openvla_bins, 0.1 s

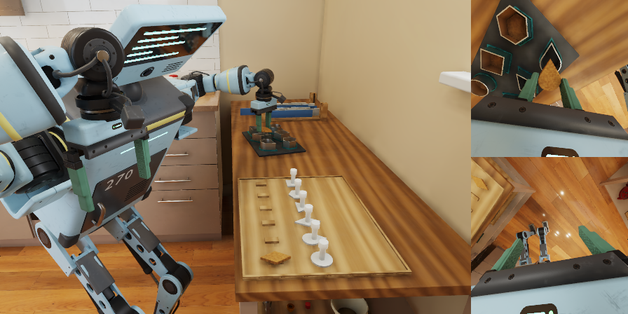R -193 47 533, 2 92 40, -50 36 -79, 110. L 120 -126 1388, 2 91 41, -75 29 -60, 43. Base. Camera 549, -2 -92 -40

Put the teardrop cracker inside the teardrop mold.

128 128 128 128 128 128 255 130 136 129 128 128 128 97 128 128 128
